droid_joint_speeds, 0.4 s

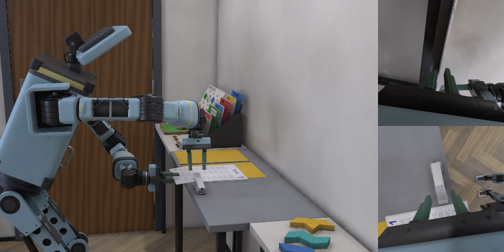R joints 117 15 -107 69 88 -88 -37, 594 -153 83, -1 -28 -96, -100 -1 1, 46. L joints 63 6 -92 83 -50 -84 10, 524 -35 3, 100 1 -4, 4 -1 100, 17. Torso joints 422. Base. Camera 246 -1896 641, 17 96 -21, 98 -17 1

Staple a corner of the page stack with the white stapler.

[-0.09, 0.26, 0.26, 0.14, 0.17, 0.27, -0.13, 0.58, 0.02, 0.00, -0.03, -0.01, 0.02, -0.01, 0.03, 0.92, 0.001, 0.000, 0.000, 0.000]
